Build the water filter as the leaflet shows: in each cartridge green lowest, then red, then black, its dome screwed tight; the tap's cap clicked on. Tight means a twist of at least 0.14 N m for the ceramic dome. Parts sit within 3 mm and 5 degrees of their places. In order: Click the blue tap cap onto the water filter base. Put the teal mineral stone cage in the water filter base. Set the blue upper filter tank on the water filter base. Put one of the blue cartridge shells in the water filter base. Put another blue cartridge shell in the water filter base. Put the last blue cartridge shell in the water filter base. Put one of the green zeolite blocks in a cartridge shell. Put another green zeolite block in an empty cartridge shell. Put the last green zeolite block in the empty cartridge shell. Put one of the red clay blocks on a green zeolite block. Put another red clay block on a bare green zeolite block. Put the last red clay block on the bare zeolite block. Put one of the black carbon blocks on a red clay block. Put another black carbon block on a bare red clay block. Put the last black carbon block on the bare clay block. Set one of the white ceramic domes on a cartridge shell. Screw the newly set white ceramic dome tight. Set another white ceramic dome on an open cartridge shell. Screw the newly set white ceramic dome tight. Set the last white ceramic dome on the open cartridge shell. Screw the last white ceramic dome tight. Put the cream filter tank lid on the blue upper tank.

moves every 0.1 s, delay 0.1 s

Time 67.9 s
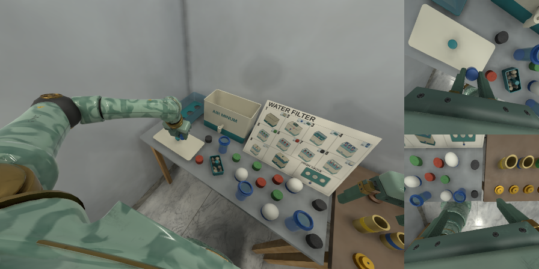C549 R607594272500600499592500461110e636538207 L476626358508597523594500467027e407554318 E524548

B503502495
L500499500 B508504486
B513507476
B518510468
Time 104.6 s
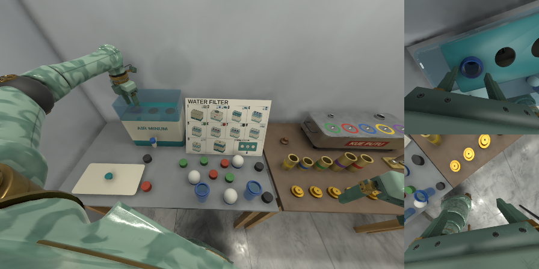C549 R607594272500600499592500461110e637538206 L414597386500600501586500449060e399540314 E524548

L525455473
L535469463499498500500
L541484456499498500500
L543497453499498500500
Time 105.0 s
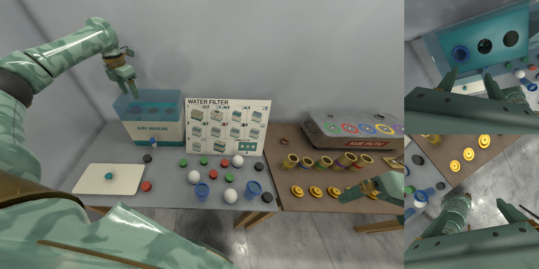C549 R607594272500600499592500461110e637538207 L424579377500600502587501451060e394534310 E524548

L544505452498498500500
L544512453498498499500
L543517454498498499500
L542522455499497499500
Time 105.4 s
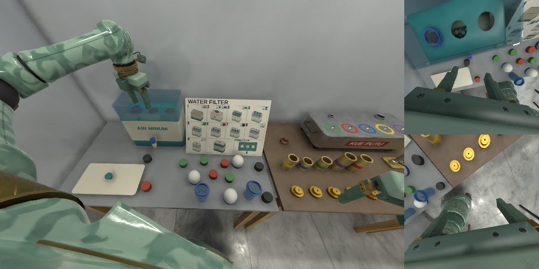C549 R607594272500600499592500461110e637538207 L442580358500600502589501454060e391534307 E524548

L541526455499497499500e508502507
L540530456498498499500
L539531458498498499500
L539533459499498500500
